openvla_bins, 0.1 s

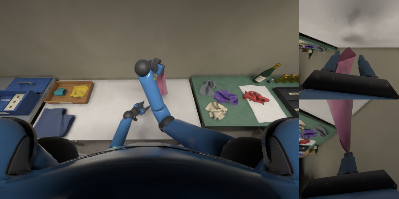R 76 -209 633, 48 -31 82, -82 -50 29, 2. L -33 48 879, 51 -30 80, -79 -53 30, 58. Base. Head 0 60. Camera 945, 0 -50 -87

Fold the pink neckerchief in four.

126 129 126 128 125 123 0 127 127 130 128 129 129 148 128 128 128 128 128
